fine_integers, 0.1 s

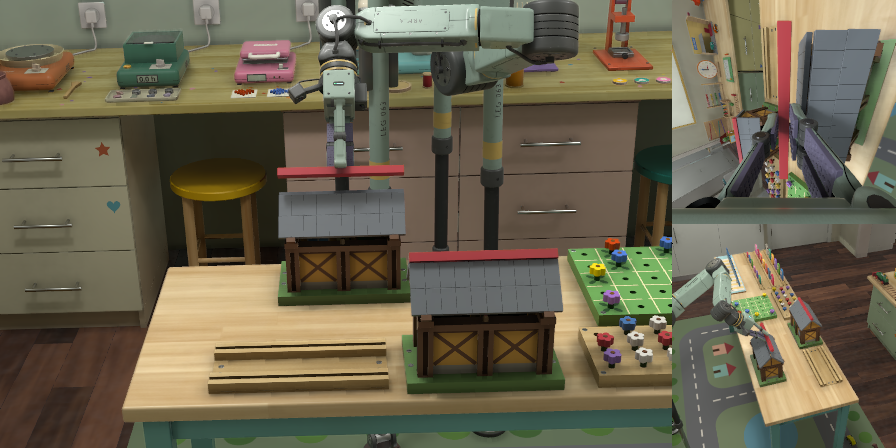R 552 -404 228, 65 -27 -71, -66 26 -71, 13. Base. Camera 2033 -976 831, -85 32 -41, 37 93 -3
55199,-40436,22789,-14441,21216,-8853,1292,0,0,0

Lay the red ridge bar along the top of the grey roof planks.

54763,-40338,21589,-14397,21225,-8832,0,14,-11,0
